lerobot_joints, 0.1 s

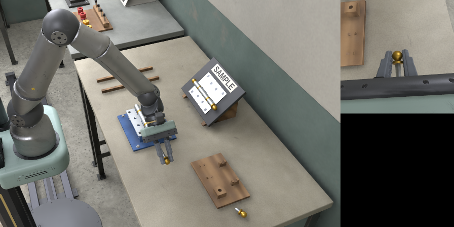R joints 33 24 16 123 102 -49 133, 437 -292 63, 2 -70 -71, -100 -2 0, 19. Torso joints 467. Base. Camera 133 -1073 1037, 28 68 -68, 93 -37 1
{"j1.pos": 32.9, "j2.pos": 24.3, "j3.pos": 16.0, "j4.pos": 122.9, "j5.pos": 102.1, "j6.pos": -48.8, "j7.pos": 132.5, "grip.pos": 17, "t1.pos": 467.3, "forward.pos": 0.0, "left.pos": 0.0, "turn_left.pos": 0.0}

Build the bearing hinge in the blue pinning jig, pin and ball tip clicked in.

{"j1.pos": 32.2, "j2.pos": 24.4, "j3.pos": 16.2, "j4.pos": 123.6, "j5.pos": 102.3, "j6.pos": -49.2, "j7.pos": 133.5, "grip.pos": 0, "t1.pos": 467.4, "forward.pos": 0.0, "left.pos": 0.2, "turn_left.pos": 0.0}
